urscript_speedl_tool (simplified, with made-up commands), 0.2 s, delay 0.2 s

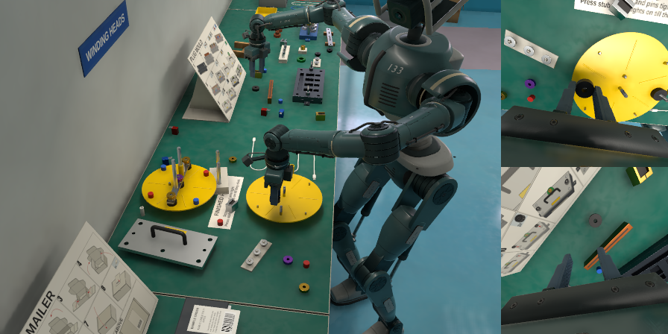R 26 1023 2010, 0 100 -1, 67 1 74, 45. L 73 1022 1207, 0 100 0, 25 0 97, 31. Base. Camera 1135, 0 60 80, 100 0 0

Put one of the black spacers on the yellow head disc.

right: speedl(in_tool([0.026, 0.020, 0.121, 0.01, 0.04, 0.10]), a=5)
right: rq_move(151)
left: speedl(in_tool([0.000, 0.000, 0.000, 0.00, 0.00, 0.00]), a=5)
left: rq_move(255)
set_base([0.000, 0.000, 0.00])
